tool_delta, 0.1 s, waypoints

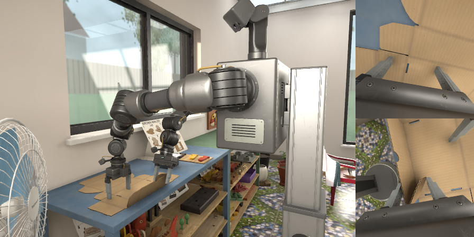R -85 408 1115, -19 93 -32, -86 0 51, 60. L -273 432 1043, 0 100 0, 51 0 86, 109. Base. Camera 447, 0 10 100, 100 1 0

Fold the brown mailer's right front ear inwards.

R499502491501500500500 L500499512500501501501 B500500500
